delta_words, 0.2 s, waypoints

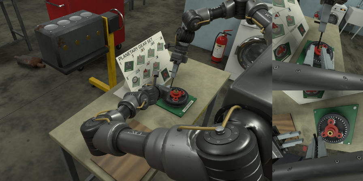R 203 640 896, -20 92 -33, 49 38 78, 5. L 156 662 827, 49 38 79, 85 0 -53, 19. Base. Camera 821, 1 64 77, 100 -1 0

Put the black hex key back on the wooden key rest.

R right 0 tipaway 0 close 4 L right 22 down 7 away 27 tipaway 0 B500500500
